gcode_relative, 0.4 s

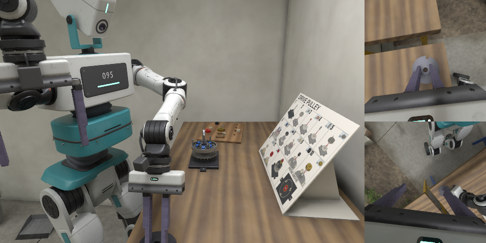R 320 -340 1100, 0 0 -100, 44 90 0, 128. L 478 -227 840, 12 -32 -94, -94 -34 0, 28. Camera 765 -570 1273, -48 83 -30, 87 49 -5

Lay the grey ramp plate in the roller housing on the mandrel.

T2 G91 G1 X-7.4 Y41.8 Z30.7 A0.0 B-0.1 C4.0 S17.9
